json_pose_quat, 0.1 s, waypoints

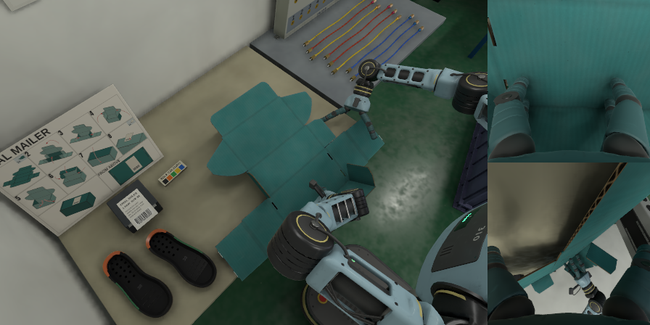R 497 -252 846, -28 66 -69, -96 -23 18, 112, tips 18 -95 112, 19 94 113, -19 93 114, -19 -95 112. L 410 48 810, 41 0 -91, -1 -100 0, 112, tips 19 68 131, 19 -66 131, -19 -72 129, -19 67 131. Base. Camera 325 432 1722, 35 -33 -88, -70 -72 -1
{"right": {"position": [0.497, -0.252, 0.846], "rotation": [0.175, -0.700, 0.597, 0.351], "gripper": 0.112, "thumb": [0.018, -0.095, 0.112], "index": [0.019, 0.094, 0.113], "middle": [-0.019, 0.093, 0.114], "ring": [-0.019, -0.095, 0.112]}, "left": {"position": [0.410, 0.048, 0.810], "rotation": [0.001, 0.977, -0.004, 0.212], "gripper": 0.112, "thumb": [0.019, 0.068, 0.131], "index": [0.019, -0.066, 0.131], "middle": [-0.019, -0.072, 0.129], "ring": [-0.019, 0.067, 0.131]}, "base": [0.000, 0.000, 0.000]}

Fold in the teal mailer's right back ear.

{"right": {"position": [0.485, -0.224, 0.858], "rotation": [0.168, -0.699, 0.598, 0.354], "gripper": 0.111, "middle": [-0.019, 0.093, 0.113]}, "left": {"position": [0.413, 0.048, 0.806], "rotation": [0.000, 0.977, -0.002, 0.212], "gripper": 0.103, "thumb": [0.019, 0.066, 0.131], "index": [0.019, -0.061, 0.132], "middle": [-0.019, -0.065, 0.132]}, "base": [0.000, 0.000, -0.001]}
